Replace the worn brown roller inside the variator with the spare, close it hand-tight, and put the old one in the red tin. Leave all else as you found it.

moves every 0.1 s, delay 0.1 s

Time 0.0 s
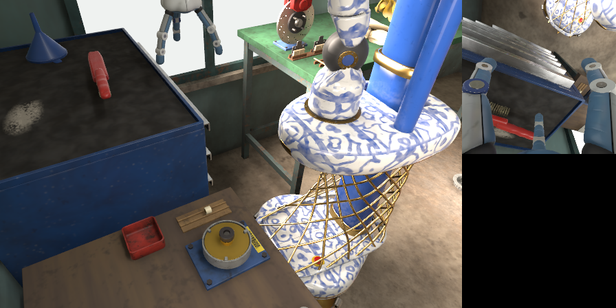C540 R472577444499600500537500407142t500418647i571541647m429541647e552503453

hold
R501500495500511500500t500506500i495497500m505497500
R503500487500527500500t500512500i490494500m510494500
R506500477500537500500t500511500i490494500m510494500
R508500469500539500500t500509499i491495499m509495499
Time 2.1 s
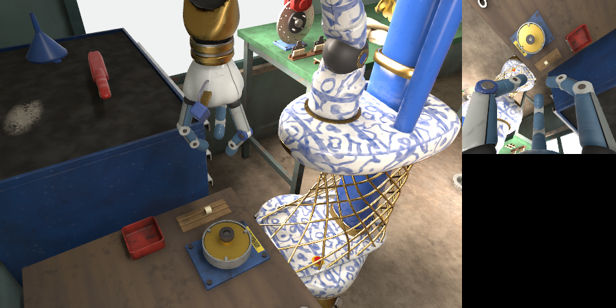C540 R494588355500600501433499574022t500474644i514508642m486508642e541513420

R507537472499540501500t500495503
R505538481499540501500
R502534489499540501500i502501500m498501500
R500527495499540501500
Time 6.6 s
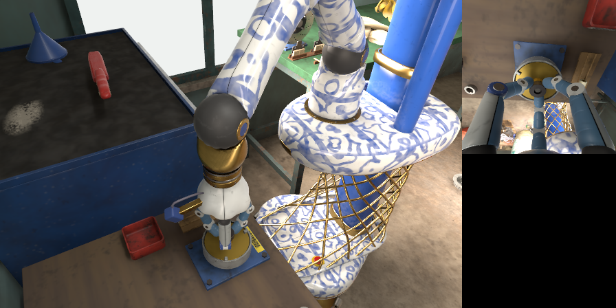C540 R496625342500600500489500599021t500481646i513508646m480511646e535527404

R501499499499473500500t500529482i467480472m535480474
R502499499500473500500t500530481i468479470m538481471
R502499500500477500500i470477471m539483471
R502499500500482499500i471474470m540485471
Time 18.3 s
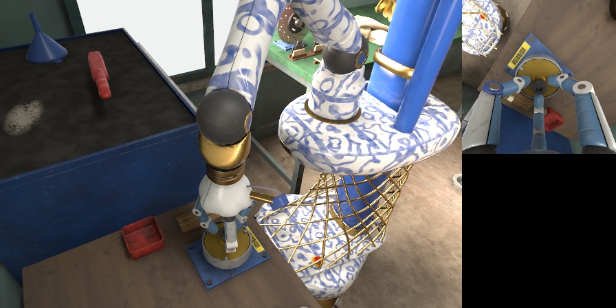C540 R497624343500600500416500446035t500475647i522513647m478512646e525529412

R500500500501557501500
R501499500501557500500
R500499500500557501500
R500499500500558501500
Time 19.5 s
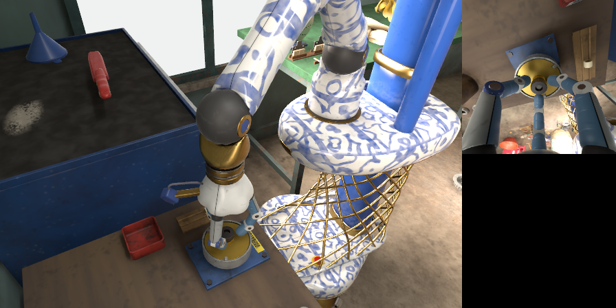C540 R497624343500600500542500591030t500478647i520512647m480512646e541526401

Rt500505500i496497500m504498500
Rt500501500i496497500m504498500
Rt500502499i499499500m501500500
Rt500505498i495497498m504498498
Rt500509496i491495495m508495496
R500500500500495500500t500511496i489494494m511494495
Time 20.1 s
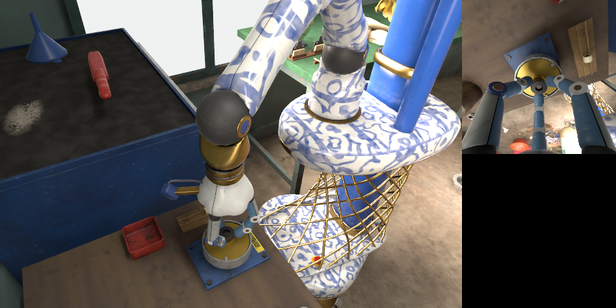C540 R497624342500600500544499590025t500480647i518510647m482510646e541526401

R500499501499475500500t500510496m510494495
R501499501499454500500
R501499501500445500500i491493495
R501499501500442500500m511496495
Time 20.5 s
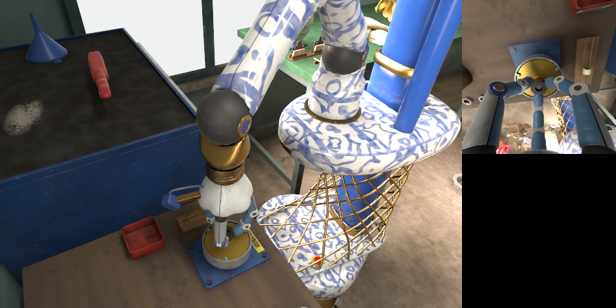C540 R497624343500600500498500600023t500481647i516511646m482509646e538526403

R500499501500442499500
R500499501500443499500
R500499501500443499500
R500499501500442499500
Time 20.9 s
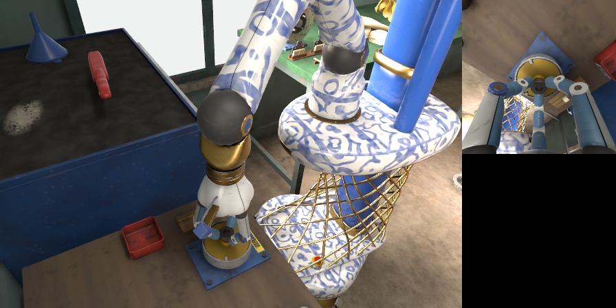C540 R497624343500600500422500563023t500481647i517510646m483509646e533526406

R500499500500442499500
R500499500499443500500
R500499501499443500500e486503510
R500499501500442499500
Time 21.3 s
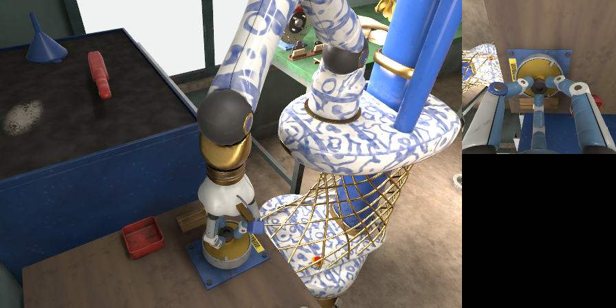C540 R497624343500600500400500491023t500481647i517511646m483510646e530527409

R500499500500442499500i491492495
R500499500500443500500
R500499500500443500500
R500499500500443499500
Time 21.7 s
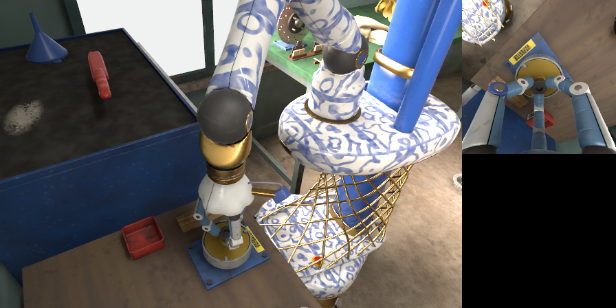C540 R497624343500600500443500418023t500481647i517510646m483510646e524529413

R500499500500443499500
R501499500500442500500e485509508
R501499500500443500500
R500499500500442499500
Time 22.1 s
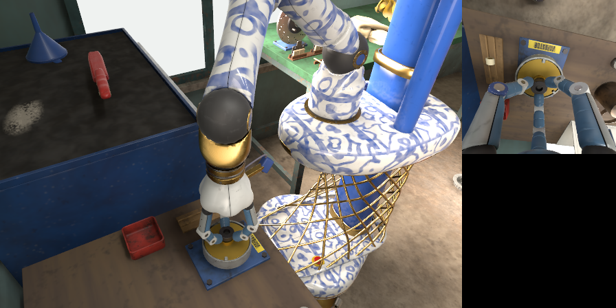C540 R497624343500600500537500407023t500481647i517510646m483510646e517533417

R500499500500443499500
R500499500500443500500
R501499500500442500500
R501499500500442500500
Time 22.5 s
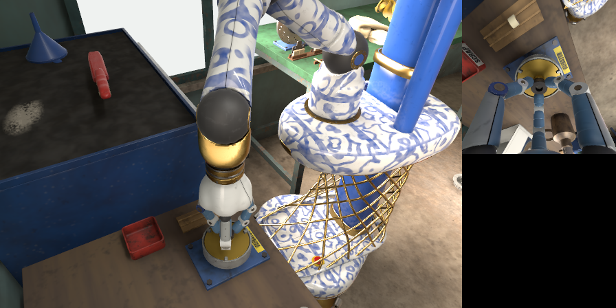C540 R497624343500600500595500468023t500481647i517510646m483510646e512537419

R501499500500442500500e487513506
R501499500500443499500
R500499501500443499500
R501499501500443500500
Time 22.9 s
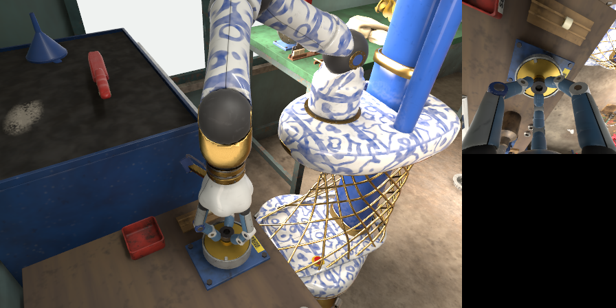C540 R497624343500600500590500543023t500481647i517510646m483510646e508541421

R501499500500443500500
R500499500500446500500t500507497i494494497m508497497
R500499501500466500500t500502499i498498499m503499499e493509503
Rt500499500i501500500m499500500
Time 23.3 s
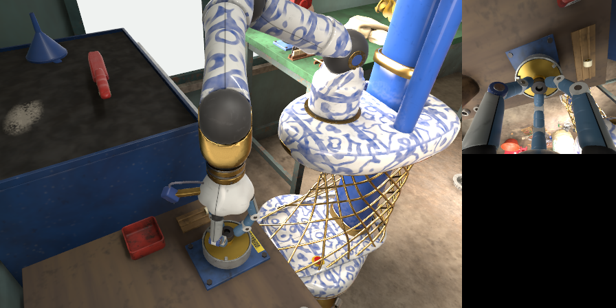C540 R497624343500600500521500598024t500481647i517510646m483510646e504547423

Rt500499500i501501500
Rt500499500i501501500m499501500
Rt500498500i502501500m498501500
Rt500496500i503502500m497502500
hold
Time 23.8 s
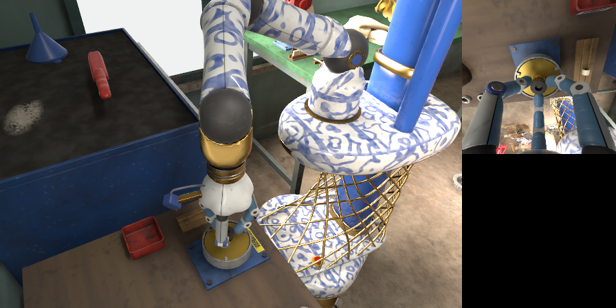C540 R497624343500600500517500599028t500478647i519511647m481510646e503547423

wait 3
Rt500500499
hold
hold
Ri501500500m500501500
R500500500500504500500
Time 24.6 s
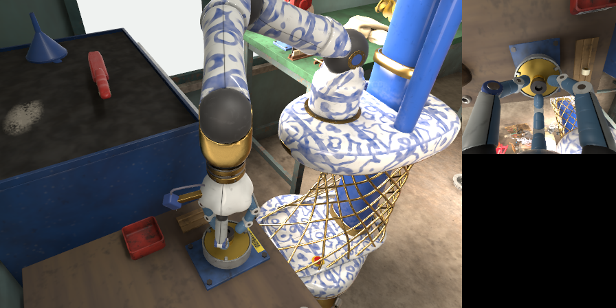C540 R497624343500600500517500598034t500475646i521513647m478512646e503547423

R500500500500524500500
R500500500500545500500
R501500500500555500500
R501499500500557500500
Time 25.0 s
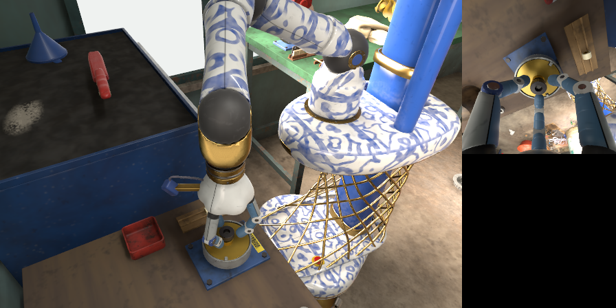C540 R497624343500600500568500573035t500475646i522513647m479513646e506543422

R500499500500558500500e509490497
R500500500500558501500
R500500500500557501500
R500499500500557500500
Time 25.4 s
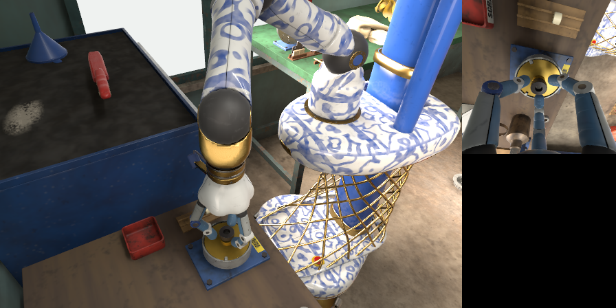C540 R497624343500600500600500505035t500475646i522513647m479513646e510539420

R500499500500557500500
R500500500500557500500e509491495
R500500500500557500500
R500500500500558500500
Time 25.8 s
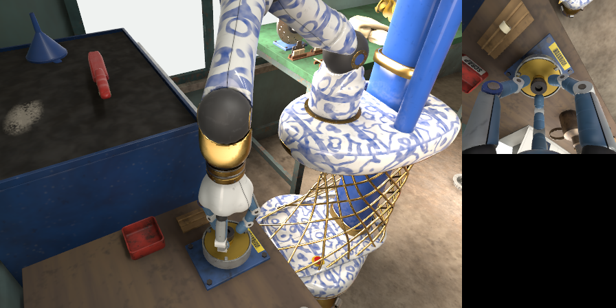C540 R497624343500600500560500420035t500475646i522513647m479513646e516534417

R500499500500558501500
R501499501500558500500
R500500500500557500500
R500500500500557500500e510496494
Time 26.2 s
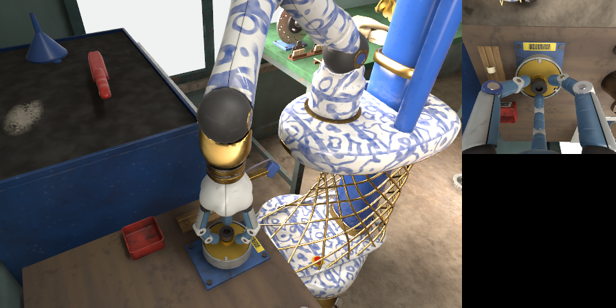C540 R497624343500600500477500403035t500475646i522513647m479513646e522530414

R500499500500557501500
R500500501500557500500
R500500500500557500500
R500500500500557501500
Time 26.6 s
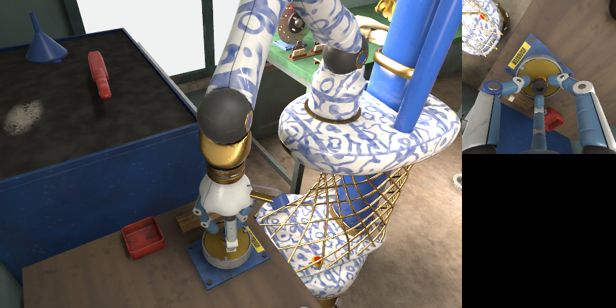C540 R497624343500600500411500455035t500475646i522513647m479513646e527528411

R501499500500557501500
R500499500500557500500
R499500500500557500500
R500500500501558500500e509499493
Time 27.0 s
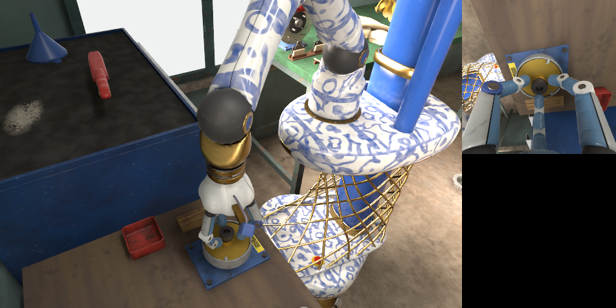C540 R497624343500600500408500540035t500475646i522513647m479513646e532526407

R501500500501558501500
R500500500500557501500
R500500500500557501500
R500499501500557501500
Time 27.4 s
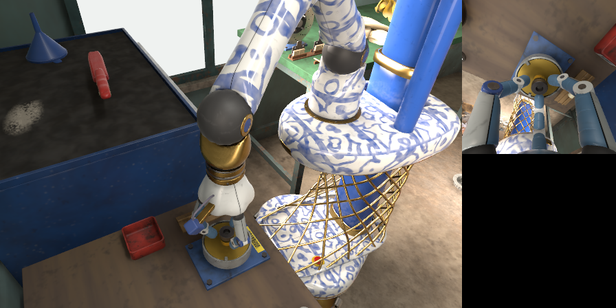C540 R497624343500600500472500596035t500475646i522513647m479513646e537526404

R500499500500557501500
R500500500500554500500t500502500i497499500m502498500
R500500500501533500500t500504500i495498500m504497500
R500500500501511500500t500504500
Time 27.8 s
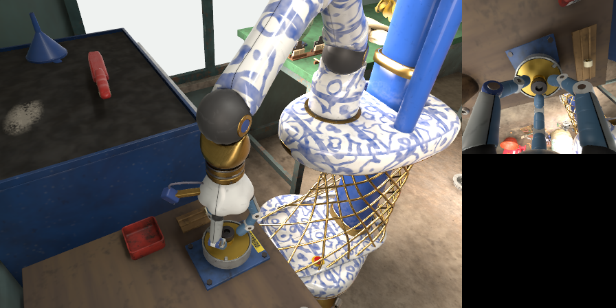C540 R497624343500600500540500592033t500476646i521512647m479512646e541526401

Rt500504500i496497500m504498500
Rt500504500i496497500m504498500
Rt500499500i500499500m504498500
Rt500502499i496498498m503498498
Rt500506497i492495495m507496496
R500500500500496500500i491495496
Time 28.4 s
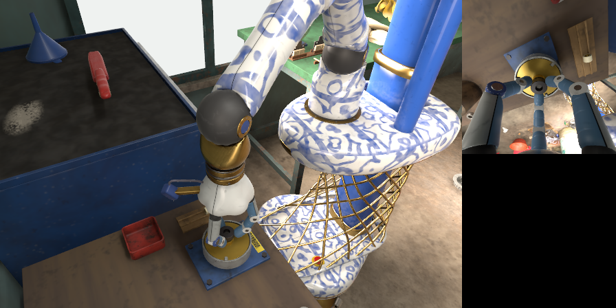C540 R497624343500600500544499590025t500479646i518510647m483509647e542526400

R500499500499476500500
R500499500499454500500i493495497
R500499500500444500500i492494496m508496496
R500499500500443500500t500506498m509496496
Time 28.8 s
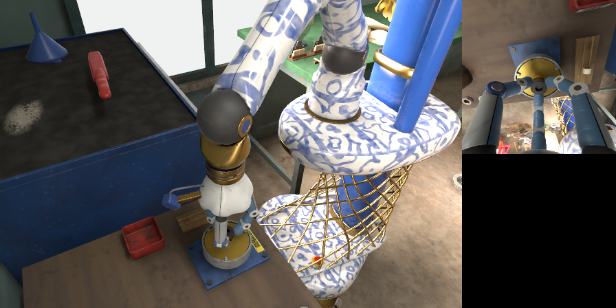C540 R497624343500600500498500600023t500480646i516510646m483509646e539526403

R500499500500443499500t500507497i490493495m510495495
R500499500500442499500t500508497m511495495
R500499500499442499500
R500499500499442499500i490492495
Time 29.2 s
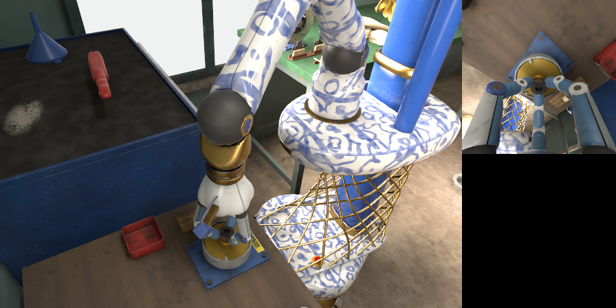C540 R497624343500600501429499571023t500480646i516510646m483509646e535526405

R500499500500442499500t500507497
R501499500500443500500
R501499500500443500500e486503510
R501499500500443499500
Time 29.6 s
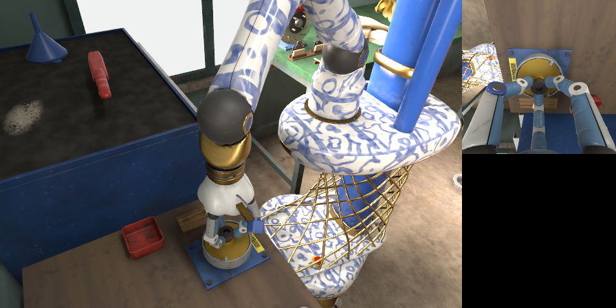C540 R497624343499600500402499480023t500481646i516510647m483509646e529527410

R500499500500443499500
R501499500500443499500
R501499501500443499500
R500499501500443499500
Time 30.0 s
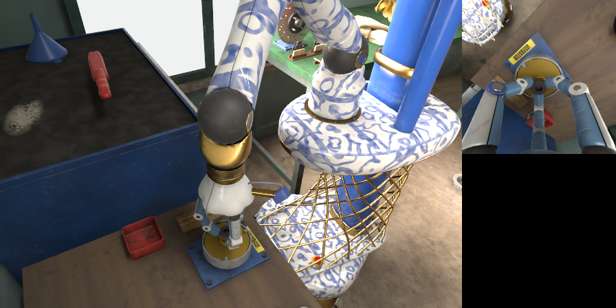C540 R497624343500600500443500418023t500480646i516510646m483509646e525528412

R501499501500443500500
R501500500500443500500
R500499500500442499500e485510507
R500499501501442499500
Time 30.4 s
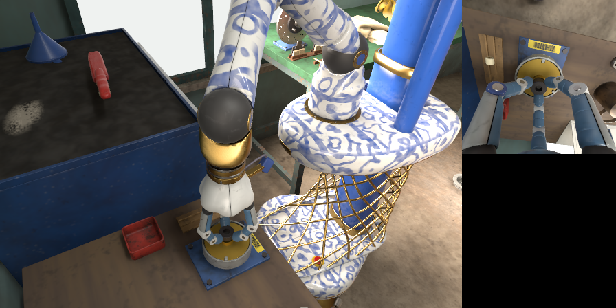C540 R497624343500600500526500404023t500480646i516510646m483509646e520531415

R500499501500443500500
R500499501500443500500
R500499501500443500500
R500499500500442500500e487512507
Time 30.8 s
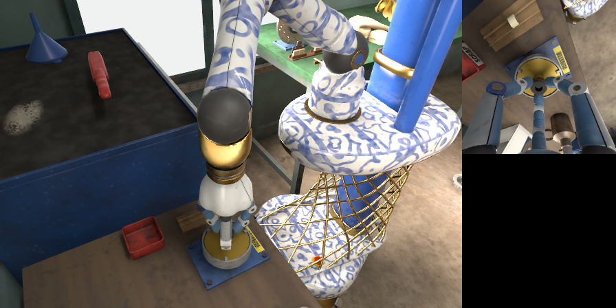C540 R497624343500600500591500458023t500480646i516510647m483509646e514535418

R500499500500443500500
R500499501500443500500
R500499500500443500500
R500499500500442499500
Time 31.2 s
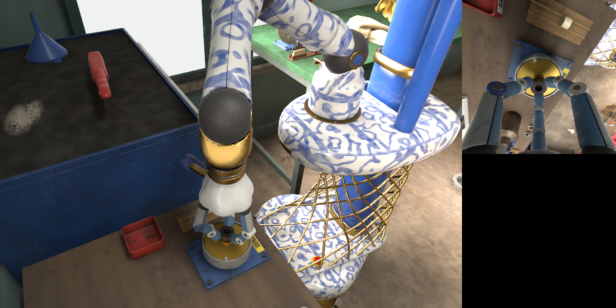C540 R497624343500600500585500553023t500480646i516510647m483509646e508541421

R500499500500443499500e489514505
R500499500500447500500t500506498i493494496m508496496
R500499500500467500500t500502499i497498499m503499499
R500499500500488500500t500499500i501500500m499500500
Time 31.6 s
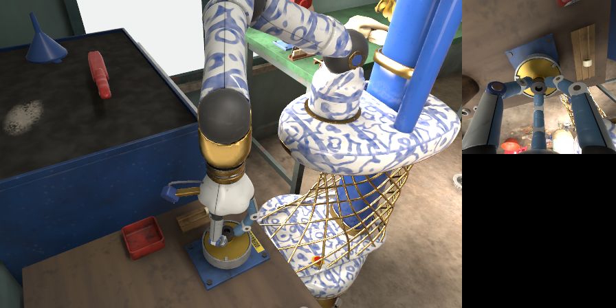C540 R497624343500600500527500596023t500480646i516510647m483509646e505545422

Rt500499500i501501500m499501500
R500500500t500498500i502501500m499501500
Rt500498500i502501500m498501500
Rt500497500i503501500m497502500
Rt500499500
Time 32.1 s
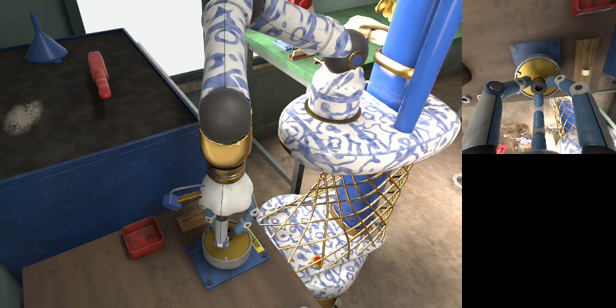C540 R497624343500600500517500599028t500477646i519511647m481510647e504546422

Rt500499500i503501500
Rt500499500m499501500
hold
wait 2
R500500500500524500500
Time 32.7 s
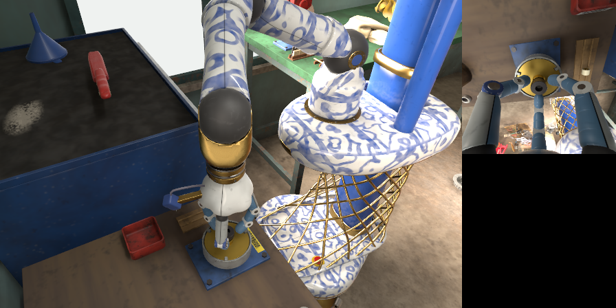C540 R497624343500600500517500599035t500475646i522513647m478512647e504546422

R500500500500549500500
R501499500500557500500e508489497
R500499501500557501500
R499500501500557501500
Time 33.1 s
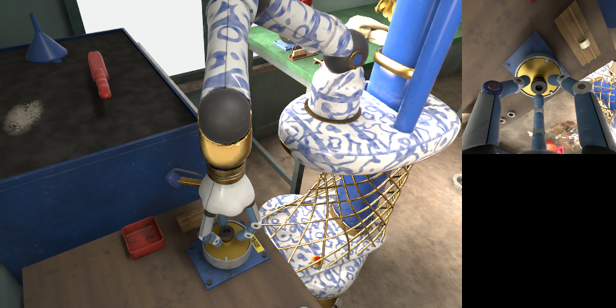C540 R497624343500600500575500566035t500475646i522513647m478512647e507542421

R500500500500558500500
R500499500500558500500e509491496
R500499500500557500500
R500500500500557500500
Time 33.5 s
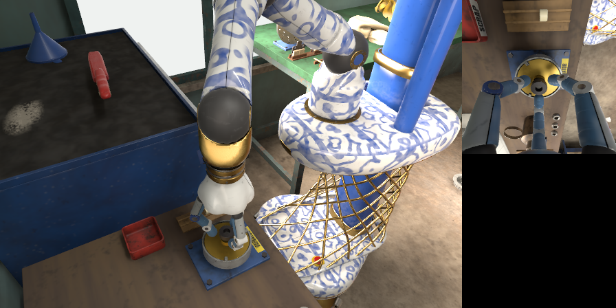C540 R497624343500600500599500484035t500475646i522513647m478512647e511537419

R501499500500557500500
R500499500500557501500
R500500500500558501500
R500500500500558500500
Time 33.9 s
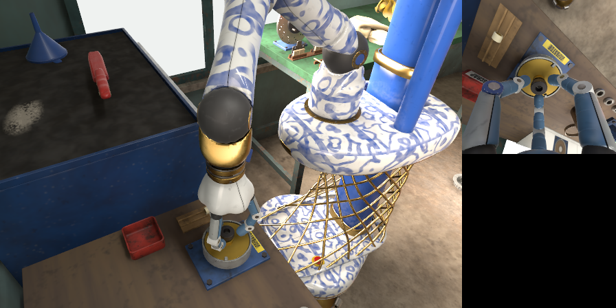C540 R497624343500600500551500414035t500475646i522513647m478512647e517533417

R500499500500557500500e510494494
R500499501500557500500
R500500500500558500500
R501500500500557500500
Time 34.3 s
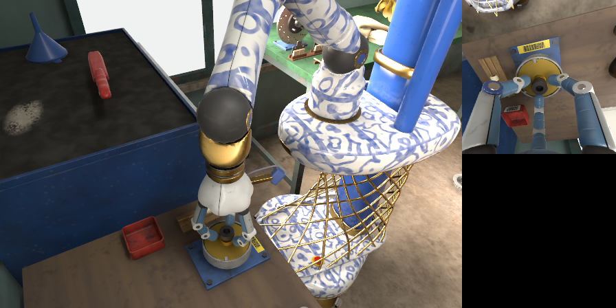C540 R497624343500600500456500410035t500475646i522513647m478512647e523529413

R500500500500556500500
R500499500500556501500
R500499500501557501500
R500500500500557500500
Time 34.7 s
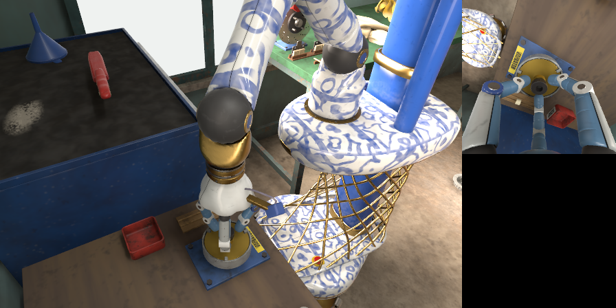C540 R497624343500600500403500476035t500475646i522513647m478512647e529527409

R500500500500558500500e509498495
R500500501500557501500
R500500500500557501500
R501499500500557501500
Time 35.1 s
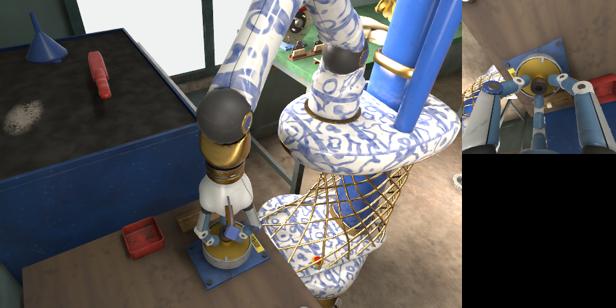C540 R497624343500600500413500550035t500475646i522513647m478512647e533526407

R500499500501557500500
R500500500500557500500
R500500500500558501500
R500499500501557501500
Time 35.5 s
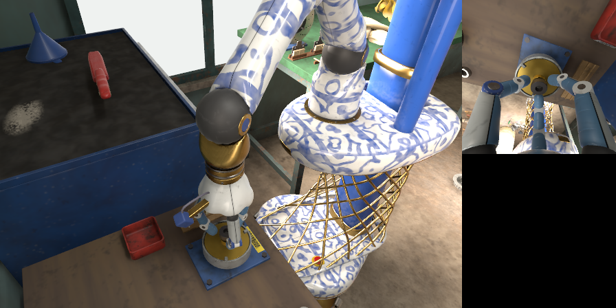C540 R497624343500600500483500598035t500475646i522513647m478512647e538526403

R500500500501553501500t500502500i496498499m503499500
R500500500500533501500t500505500i494497499m505498500
Rm505497500
R500500500500501500500t500505500i496498500m505497500
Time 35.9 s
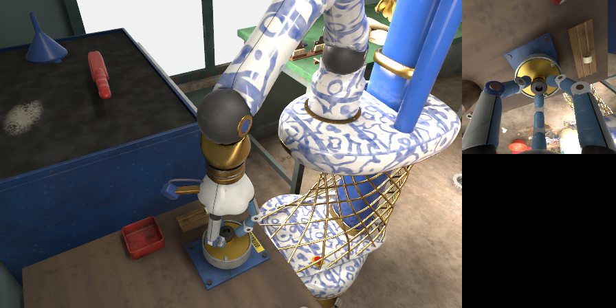C540 R497624343500600500544500590028t500478646i519511646m481511647e543526400

R500500500t500499500i501500500m505497500
Rt500502499i497498498m504498498
Rt500506497i492495496m507495495
hold
R500500500500496500500i492496497
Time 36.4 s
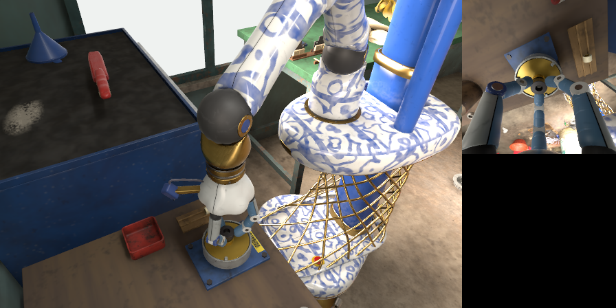C540 R497624343500600500543500590024t500480646i517510646m484510646e543526400

R500499500500476500500m507496497
R500499500500454499500
R500499500500444499500t500506498i492495497m509496497
R500499500499442499500t500507498i492494496m510496496
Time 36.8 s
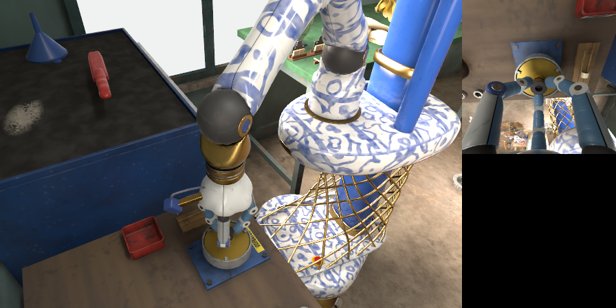C540 R497624343500600501487499599023t500480646i516510646m483509646e540526402

R500499500499443499500t500508497i491493495m512495495
R500500500500443500500
R500500500500443500500
R501499500500443499500
